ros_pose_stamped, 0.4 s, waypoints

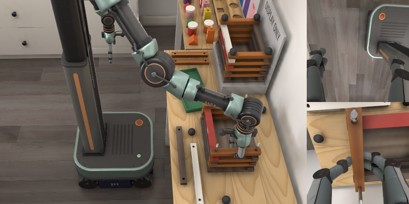R 515 -512 930, -1 3 -100, 0 100 3, 18, tips 0 -18 145, 12 16 147, -12 17 146. L 0 300 677, 0 0 -100, 0 -100 0, 126, tips 0 75 145, 12 -74 147, -12 -74 147. Base. Camera 197 -1204 2044, 2 64 -77, 100 -2 1
right_pose: {position: {x: 0.5150, y: -0.5122, z: 0.9298}, orientation: {x: -0.001, y: -1.000, z: -0.014, w: 0.003}}
right_gripper: {position: 0.0175}
right_thumb: {thumb_x: 0.0000, thumb_y: -0.0180, thumb_z: 0.1446}
right_index: {index_x: 0.0115, index_y: 0.0165, index_z: 0.1466}
right_middle: {middle_x: -0.0115, middle_y: 0.0169, middle_z: 0.1463}
left_pose: {position: {x: 0.0005, y: 0.3000, z: 0.6774}, orientation: {x: -1.000, y: 0.000, z: 0.001, w: 0.001}}
left_gripper: {position: 0.1261}
left_thumb: {thumb_x: 0.0000, thumb_y: 0.0751, thumb_z: 0.1454}
left_index: {index_x: 0.0115, index_y: -0.0741, index_z: 0.1465}
left_middle: {middle_x: -0.0115, middle_y: -0.0741, middle_z: 0.1465}
base: {forward: 0.0000, left: 0.0000, turn_left: 0.000}

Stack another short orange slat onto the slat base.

right_pose: {position: {x: 0.5150, y: -0.5122, z: 0.9218}, orientation: {x: -0.001, y: -1.000, z: -0.013, w: 0.002}}
right_gripper: {position: 0.0029}
right_thumb: {thumb_x: 0.0000, thumb_y: 0.0091, thumb_z: 0.1306}
right_index: {index_x: 0.0115, index_y: -0.0069, index_z: 0.1362}
right_middle: {middle_x: -0.0115, middle_y: -0.0070, middle_z: 0.1353}
left_pose: {position: {x: 0.0003, y: 0.2994, z: 0.6781}, orientation: {x: -1.000, y: 0.000, z: 0.000, w: 0.001}}
base: {forward: -0.0001, left: 0.0008, turn_left: 0.000}
